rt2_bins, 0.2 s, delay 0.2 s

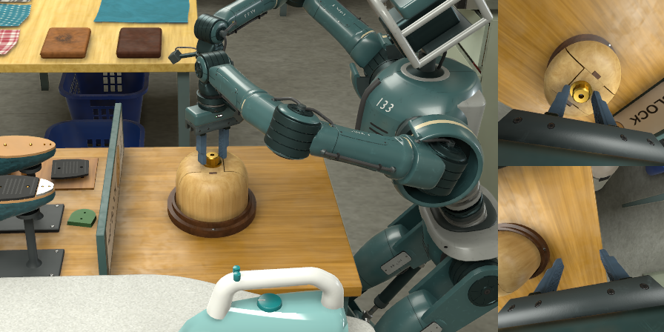R 474 -224 133, 1 0 -100, 1 -100 0, 69. L 474 2 139, 0 0 -100, 87 50 0, 41. Base. Camera 523 1572 1039, -7 -86 -51, -100 7 3

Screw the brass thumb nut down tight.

0 128 128 128 128 128 128 96 128 128 128 128 128 129 252 128 128 128
